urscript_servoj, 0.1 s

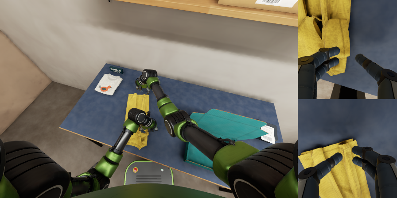R joints -22 34 58 26 -67 117, 668 37 87, 12 -13 -98, -22 -97 10, 18, tips 0 -18 145, 12 17 147, -12 17 146. L joints -29 -9 112 32 -86 118, 361 6 67, 0 7 -100, -6 -100 -7, 30, tips 0 24 145, 12 -23 146, -12 -23 146. Torso joints 689. Base. Head 0 58. Camera 103 1 880, 53 0 -85, 0 -100 0
servoj([-0.3813, 0.5945, 1.0115, 0.4481, -1.1723, 2.0356]) # right
rq_move(219) # right
set_thumb([0.000, -0.018, 0.145]) # right
set_index([0.012, 0.017, 0.147]) # right
set_middle([-0.012, 0.017, 0.146]) # right
servoj([-0.5140, -0.1486, 1.9478, 0.5620, -1.5018, 2.0675]) # left
rq_move(194) # left
set_thumb([0.000, 0.024, 0.145]) # left
set_index([0.012, -0.023, 0.146]) # left
set_middle([-0.012, -0.023, 0.146]) # left
set_torso([0.689])
set_base([0.000, 0.000, 0.0000])
set_head([0.0017, 1.0120])

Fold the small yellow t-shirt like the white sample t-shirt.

set_middle([-0.012, 0.016, 0.147]) # right
servoj([-0.5669, -0.1245, 1.8780, 0.4832, -1.4614, 2.1041]) # left
set_base([0.000, 0.000, -0.0002])
